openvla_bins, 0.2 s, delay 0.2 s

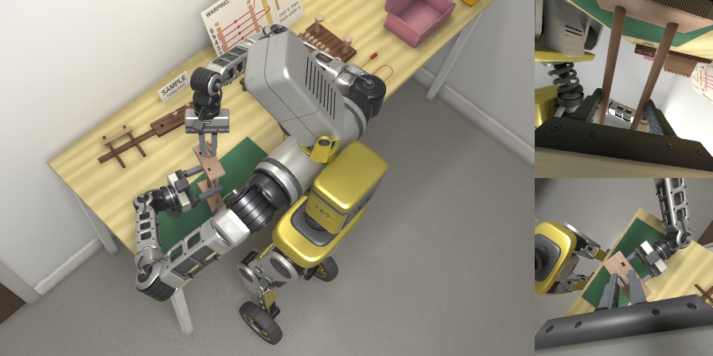R -157 -70 1454, -3 79 61, -100 2 -8, 17. L -162 -1 1603, 88 -39 27, -47 -80 38, 72. Base. Camera 1557, 6 -46 -89

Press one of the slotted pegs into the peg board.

128 140 125 127 129 126 19 128 128 128 128 128 128 149 128 128 128
